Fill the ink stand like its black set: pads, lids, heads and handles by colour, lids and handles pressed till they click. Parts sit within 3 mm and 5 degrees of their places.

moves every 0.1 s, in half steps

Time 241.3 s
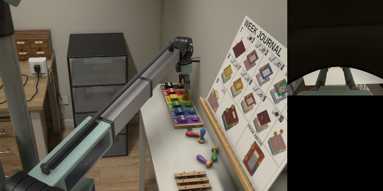C532 R560711608518598502513500401021e538658586

R500522502
R500522502
R500520500
hold
hold
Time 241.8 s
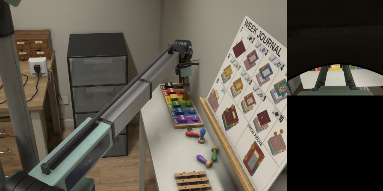C532 R560715609518598501513499401021e538661586

hold
hold
R500504500500500500515
hold
hold
hold
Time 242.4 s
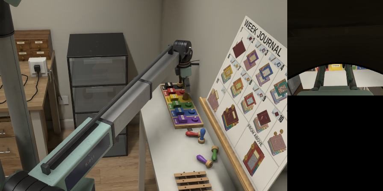C532 R560716609518598502513499401036e538662586

R500498500
hold
R500490500
R500476500500500502500
R500460500
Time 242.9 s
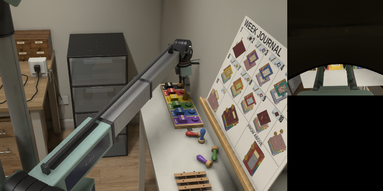C532 R560714609518598502513499401036e538661586

R498450500500500504500
R498448498
R498454498500500504500
R498466498
R498480500500500504500
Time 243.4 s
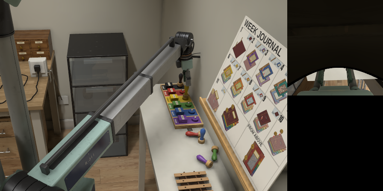C532 R560705608516599502513500401036e539652586

R498490500500500504464
R500498500
R500504500
R500512500500500502500
R500518500
